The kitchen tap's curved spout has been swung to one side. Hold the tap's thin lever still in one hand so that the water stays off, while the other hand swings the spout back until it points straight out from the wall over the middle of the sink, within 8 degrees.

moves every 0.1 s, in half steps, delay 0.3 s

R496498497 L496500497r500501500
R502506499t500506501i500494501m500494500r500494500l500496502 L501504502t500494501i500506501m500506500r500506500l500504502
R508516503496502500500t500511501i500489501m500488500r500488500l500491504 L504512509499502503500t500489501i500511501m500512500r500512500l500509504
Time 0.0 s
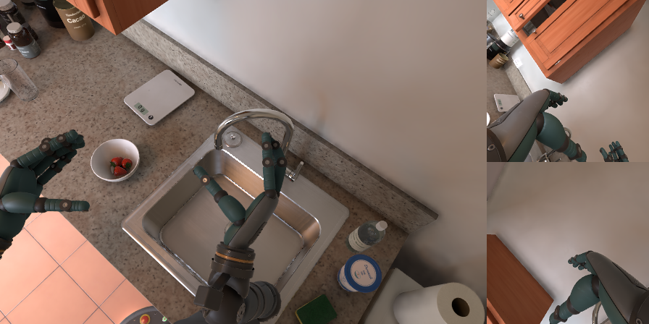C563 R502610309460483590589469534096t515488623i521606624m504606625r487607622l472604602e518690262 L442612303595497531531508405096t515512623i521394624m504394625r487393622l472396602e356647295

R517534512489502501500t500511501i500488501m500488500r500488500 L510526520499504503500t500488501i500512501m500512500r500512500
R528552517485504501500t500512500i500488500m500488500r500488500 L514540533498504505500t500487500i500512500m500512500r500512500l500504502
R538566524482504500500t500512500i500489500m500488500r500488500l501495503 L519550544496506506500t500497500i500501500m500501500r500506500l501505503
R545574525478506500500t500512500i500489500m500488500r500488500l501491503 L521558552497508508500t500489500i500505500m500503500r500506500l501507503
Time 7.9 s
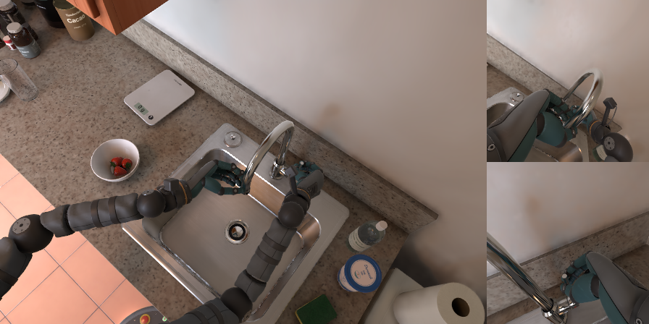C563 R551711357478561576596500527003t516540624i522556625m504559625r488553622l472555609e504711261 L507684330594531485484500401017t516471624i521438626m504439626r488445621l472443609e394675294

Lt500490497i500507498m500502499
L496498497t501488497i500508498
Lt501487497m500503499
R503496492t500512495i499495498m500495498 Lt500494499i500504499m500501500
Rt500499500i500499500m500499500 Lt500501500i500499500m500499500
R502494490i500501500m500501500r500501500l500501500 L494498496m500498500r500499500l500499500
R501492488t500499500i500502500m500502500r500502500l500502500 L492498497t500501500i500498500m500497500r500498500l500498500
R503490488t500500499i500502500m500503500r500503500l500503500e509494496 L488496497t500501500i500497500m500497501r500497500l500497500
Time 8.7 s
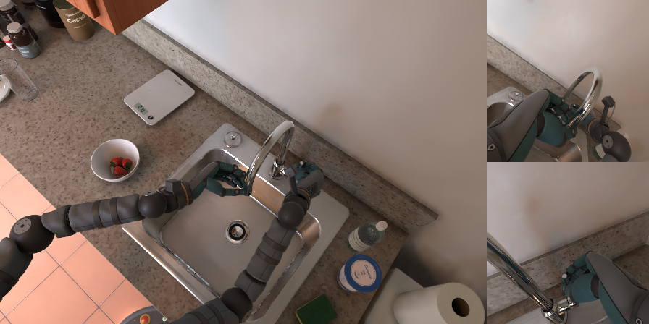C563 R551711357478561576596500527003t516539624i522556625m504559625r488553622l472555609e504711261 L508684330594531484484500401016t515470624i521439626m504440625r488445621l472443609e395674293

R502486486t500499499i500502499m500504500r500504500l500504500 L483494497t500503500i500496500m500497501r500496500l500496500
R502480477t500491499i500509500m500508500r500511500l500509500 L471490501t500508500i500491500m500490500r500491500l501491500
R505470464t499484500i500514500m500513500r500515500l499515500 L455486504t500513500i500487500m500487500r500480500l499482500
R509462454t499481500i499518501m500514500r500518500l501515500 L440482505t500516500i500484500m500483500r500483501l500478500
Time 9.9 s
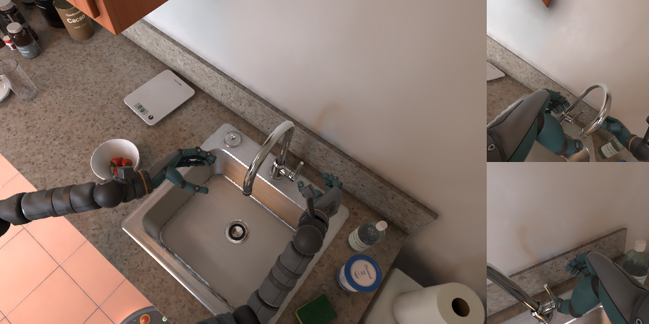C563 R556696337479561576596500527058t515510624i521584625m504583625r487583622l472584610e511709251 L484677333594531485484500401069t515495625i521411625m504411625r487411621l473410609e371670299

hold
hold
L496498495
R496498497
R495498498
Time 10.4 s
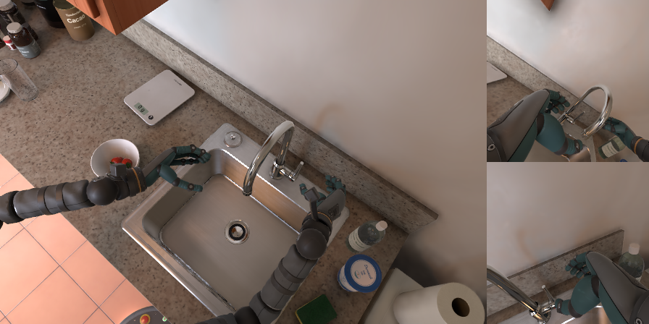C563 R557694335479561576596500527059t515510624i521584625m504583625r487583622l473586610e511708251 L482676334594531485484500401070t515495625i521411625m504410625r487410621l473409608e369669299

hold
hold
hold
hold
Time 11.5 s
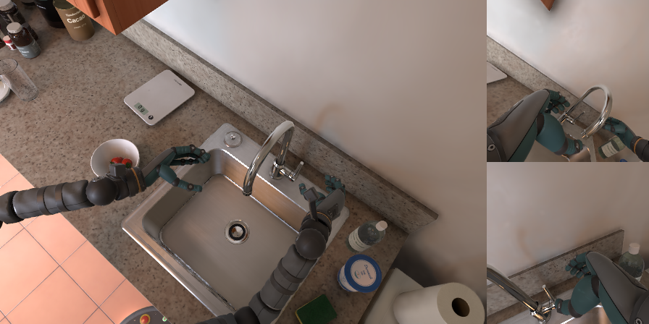C563 R557694335479561576596500527059t515510624i521584625m504583625r487583622l473586610e511709251 L482676334594531485484500401070t515495625i521411625m504410625r487410621l473409608e368669299

done
